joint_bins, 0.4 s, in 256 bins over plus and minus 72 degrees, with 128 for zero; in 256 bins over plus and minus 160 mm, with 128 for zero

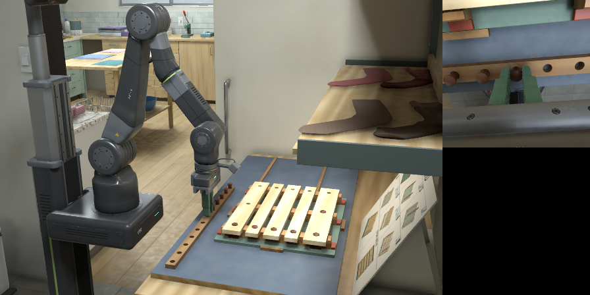R joints 1 27 114 0 39 0, 398 -69 46, 0 0 -100, 0 -100 0, 16. Torso joints 444. Base. Camera 858 -1387 685, -29 91 -30, 96 30 -2

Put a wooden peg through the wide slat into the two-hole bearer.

128 126 128 128 130 128 0 128 128 128 128
